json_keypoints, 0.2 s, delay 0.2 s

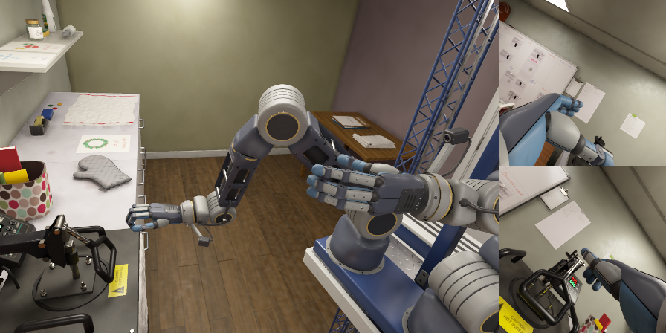R 742 -355 1173, 73 -13 -67, 66 -12 74, 0, tips 54 80 67, 19 68 88, 4 70 94, -11 66 89. L 526 6 1537, 46 -88 -4, -88 -45 -16, 81, tips 13 10 103, 18 -89 104, 3 -89 105, -11 -90 102. Camera 814 278 1738, -44 -75 -50, -89 44 11
{"right": {"points": [654.5, -339.4, 1253.3, 735.5, -353.8, 1165.4, 748.7, -356.3, 1180.2], "thumb": [53.7, 80.5, 67.4], "index": [19.4, 67.8, 88.1], "middle": [4.1, 70.5, 93.7], "ring": [-10.9, 65.9, 88.8]}, "left": {"points": [470.1, 112.0, 1542.2, 481.8, -16.9, 1529.3, 569.9, 28.7, 1545.7], "thumb": [12.6, 10.3, 103.3], "index": [17.8, -89.0, 104.3], "middle": [3.3, -89.5, 105.3], "ring": [-10.6, -90.1, 102.1]}}

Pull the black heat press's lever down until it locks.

{"done": true}
